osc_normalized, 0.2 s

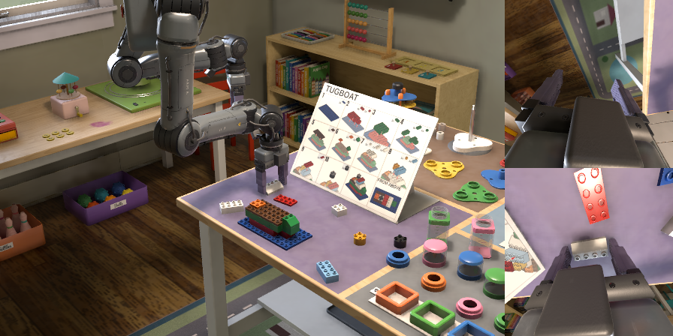R 280 -42 20, 0 0 -100, -85 -53 0, 74. L 233 315 139, 0 0 -100, 0 -100 0, 94. Base. Camera -49 -1820 952, 14 89 -44, 99 -17 -3

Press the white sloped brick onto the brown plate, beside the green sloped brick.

[-0.003, -0.003, -0.001, 0.000, 0.000, 0.000, 0.17, 0.000, 0.000, 0.000, 0.000, 0.000, 0.000, -1.00, 0.000, 0.000, 0.000]
